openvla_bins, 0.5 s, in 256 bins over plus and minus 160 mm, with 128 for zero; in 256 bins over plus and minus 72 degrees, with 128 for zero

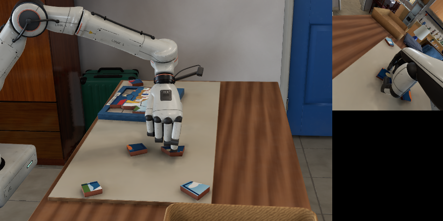R 23 113 1513, 3 93 37, 0 37 -93, 13, tips 24 42 154, 24 91 157, 9 62 105, -14 57 94, -30 56 84. Base. Camera 697, -3 -93 -37

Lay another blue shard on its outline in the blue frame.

128 131 129 128 128 128 24 128 128 128 128 128 128 128 128 128 128 128 128 128 128 128 128 128 128
